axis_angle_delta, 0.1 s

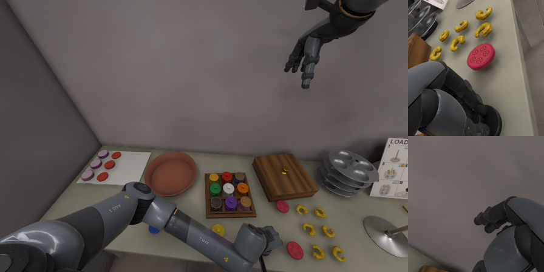R 577 -187 578, 0 0 -100, 100 0 0, 96, tips 17 -13 122, 29 106 123, 6 107 125, -18 107 121. L 296 -203 26, -1 0 -100, -48 88 0, 11, tips 16 -33 124, 25 -59 125, 6 -61 125, -13 -40 67. Base. Camera 133 12 725, 73 10 -67, 14 -99 0

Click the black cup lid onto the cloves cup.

right position: 0.0 0.0 0.0
left position: 0.0 0.0 -0.2; gripper: 0.0; thumb: 0.2 -1.0 -0.3; index: 0.0 0.5 -0.2; middle: 0.0 0.4 -0.2; ring: 0.0 0.0 -0.1
base: 0.0 0.0 0.0
